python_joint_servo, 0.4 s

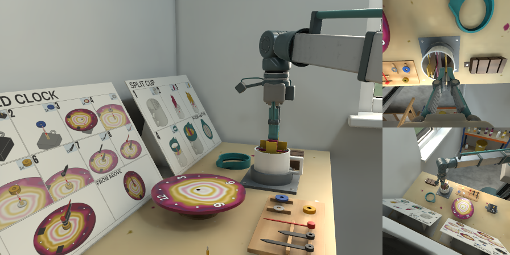R joints -42 97 202 175 0 -97 -48, 668 553 126, -1 0 -100, 100 0 -1, 2. Torso joints 616. Camera -163 440 312, 90 38 -20, 39 -92 -1
arm.servo_j([-0.730, 1.688, 0.202, 0.175, 0.002, -1.694, -0.843])
arm.gripper.move(0.002)
torso.move(0.616)

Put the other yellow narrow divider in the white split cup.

arm.servo_j([-0.730, 1.664, 0.200, 0.174, 0.002, -1.669, -0.843])
arm.gripper.move(0.017)
